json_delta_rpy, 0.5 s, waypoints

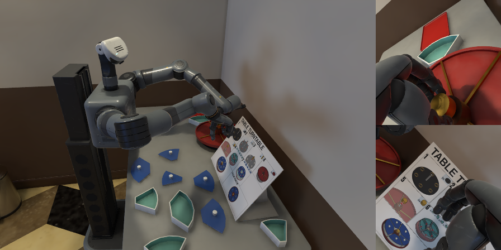R 547 -134 252, 0 0 -100, 92 38 0, 56, tips 17 11 124, 27 83 125, 6 83 125, -13 40 66. L 611 206 111, -1 0 -100, 46 -89 -1, 26, tips 17 -23 123, 25 -67 125, 6 -63 125, -13 -40 64. Base. Camera 349 -1037 841, 5 86 -51, 100 -4 2

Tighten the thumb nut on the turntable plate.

{"right": {"position": {"x": -0.4, "y": 0.9, "z": -0.2}, "thumb": {"thumb_x": -0.1, "thumb_y": 0.1, "thumb_z": 0.0}, "index": {"index_x": 0.5, "index_y": 0.7, "index_z": 0.0}, "middle": {"middle_x": 0.0, "middle_y": 0.4, "middle_z": 0.0}, "ring": {"ring_x": -0.3, "ring_y": 0.6, "ring_z": -0.7}}, "left": {"position": {"x": 2.0, "y": -0.1, "z": 0.0}, "rotation": {"roll": -0.6, "pitch": -0.6, "yaw": -52.5}, "grip": 0.10, "thumb": {"thumb_x": 0.7, "thumb_y": -14.5, "thumb_z": -2.9}, "index": {"index_x": -1.0, "index_y": 7.3, "index_z": -1.9}, "middle": {"middle_x": 0.0, "middle_y": 7.3, "middle_z": -3.2}, "ring": {"ring_x": 0.0, "ring_y": 0.0, "ring_z": -4.8}}, "base": {"forward": 0.0, "left": 0.0, "turn_left": -0.1}}
